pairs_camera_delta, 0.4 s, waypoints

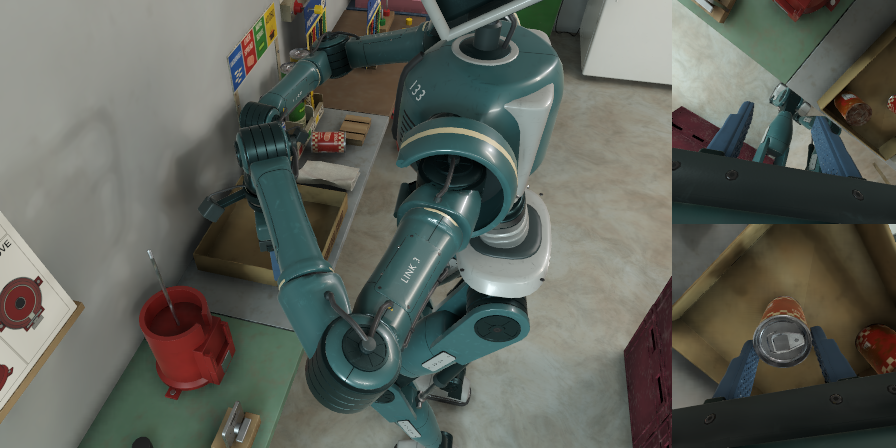R -133 -52 1191, 5 68 73, 75 46 -47, 55. L -90 49 867, 2 70 71, -17 -70 70, 61. Base. Camera 1692, -3 -70 -71

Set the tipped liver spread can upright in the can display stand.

R: position x=+0 y=-5 z=-5 rotation rx=+0.0 ry=+0.0 rz=+0.1 grip=-13 | L: position x=+0 y=+0 z=+0 | base forward=+0 left=+0 turn_left=+0.0
